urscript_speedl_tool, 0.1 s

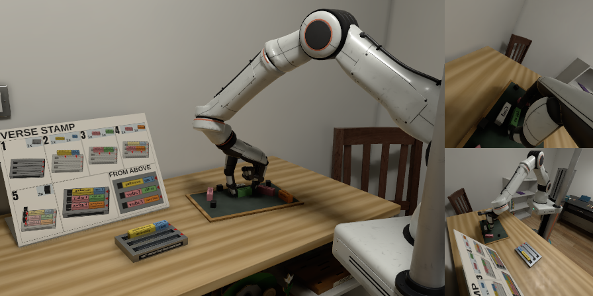R 79 512 1246, 1 99 11, 88 -6 47, 27, tips 21 32 177, 21 100 178, 9 61 96, -14 58 86, -30 57 78. Camera 548, 1 29 96, 100 -2 0

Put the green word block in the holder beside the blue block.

speedl(in_tool([0.000, 0.000, 0.000, 0.00, 0.00, 0.00]), a=5)
rq_move(232)
set_thumb([0.000, -0.031, 0.011])
set_index([0.000, 0.031, 0.011])
set_middle([0.000, -0.002, -0.014])
set_ring([0.003, 0.002, -0.013])
set_little([0.001, 0.001, -0.011])
